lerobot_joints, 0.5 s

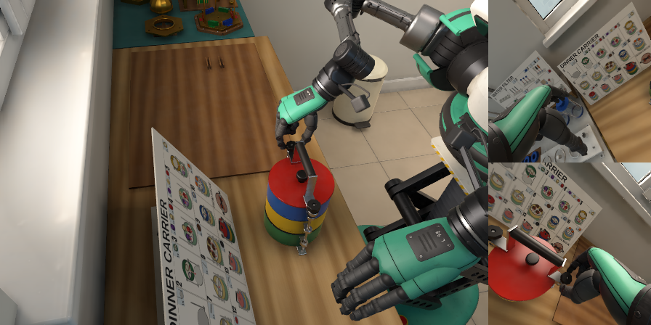R joints 117 40 -92 116 69 -83 78, 506 -59 187, 0 2 -100, 100 -1 0, 14, tips 17 26 125, 15 68 126, 6 44 71, -10 40 63, -22 41 57. L joints 97 70 -48 106 79 -97 30, 505 334 315, 0 0 -100, -100 0 0, 96, tips 15 12 123, 21 -106 124, 4 -106 125, -13 -107 122, -28 -104 102. Torso joints 200. Base. Camera 738 527 802, -14 -66 -74, -98 18 2
{"right_j1.pos": 116.9, "right_j2.pos": 40.0, "right_j3.pos": -92.3, "right_j4.pos": 115.8, "right_j5.pos": 69.4, "right_j6.pos": -82.8, "right_j7.pos": 78.4, "right_grip.pos": 15, "right_thumb_x.pos": 16.6, "right_thumb_y.pos": 26.4, "right_thumb_z.pos": 124.5, "right_index_x.pos": 15.1, "right_index_y.pos": 67.7, "right_index_z.pos": 125.7, "right_middle_x.pos": 6.3, "right_middle_y.pos": 44.0, "right_middle_z.pos": 71.1, "right_ring_x.pos": -10.1, "right_ring_y.pos": 40.3, "right_ring_z.pos": 63.4, "right_little_x.pos": -21.8, "right_little_y.pos": 40.6, "right_little_z.pos": 56.8, "left_j1.pos": 96.7, "left_j2.pos": 70.1, "left_j3.pos": -47.9, "left_j4.pos": 105.9, "left_j5.pos": 78.5, "left_j6.pos": -96.6, "left_j7.pos": 30.3, "left_grip.pos": 100, "left_thumb_x.pos": 15.1, "left_thumb_y.pos": 12.0, "left_thumb_z.pos": 123.1, "left_index_x.pos": 21.1, "left_index_y.pos": -105.7, "left_index_z.pos": 124.2, "left_middle_x.pos": 4.0, "left_middle_y.pos": -106.2, "left_middle_z.pos": 125.3, "left_ring_x.pos": -12.5, "left_ring_y.pos": -106.9, "left_ring_z.pos": 121.5, "left_little_x.pos": -28.1, "left_little_y.pos": -104.4, "left_little_z.pos": 102.2, "t1.pos": 200.4, "forward.pos": 0.0, "left.pos": 0.0, "turn_left.pos": 0.0}

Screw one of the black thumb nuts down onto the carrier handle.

{"right_j1.pos": 116.9, "right_j2.pos": 40.0, "right_j3.pos": -92.3, "right_j4.pos": 115.8, "right_j5.pos": 69.4, "right_j6.pos": -82.9, "right_j7.pos": 78.4, "right_grip.pos": 4, "right_thumb_x.pos": -1.7, "right_thumb_y.pos": 34.4, "right_thumb_z.pos": 123.7, "right_index_x.pos": 31.8, "right_index_y.pos": 60.7, "right_index_z.pos": 124.9, "right_middle_x.pos": 6.3, "right_middle_y.pos": 43.9, "right_middle_z.pos": 70.2, "right_ring_x.pos": -10.1, "right_ring_y.pos": 40.3, "right_ring_z.pos": 63.1, "right_little_x.pos": -21.3, "right_little_y.pos": 40.6, "right_little_z.pos": 55.9, "left_j1.pos": 96.7, "left_j2.pos": 70.1, "left_j3.pos": -47.9, "left_j4.pos": 105.9, "left_j5.pos": 78.5, "left_j6.pos": -96.6, "left_j7.pos": 30.3, "left_grip.pos": 100, "left_thumb_x.pos": 15.1, "left_thumb_y.pos": 12.0, "left_thumb_z.pos": 123.1, "left_index_x.pos": 21.1, "left_index_y.pos": -105.7, "left_index_z.pos": 124.2, "left_middle_x.pos": 4.0, "left_middle_y.pos": -106.2, "left_middle_z.pos": 125.3, "left_ring_x.pos": -12.5, "left_ring_y.pos": -106.9, "left_ring_z.pos": 121.5, "left_little_x.pos": -28.1, "left_little_y.pos": -104.4, "left_little_z.pos": 102.2, "t1.pos": 200.4, "forward.pos": 0.0, "left.pos": 0.0, "turn_left.pos": 0.0}
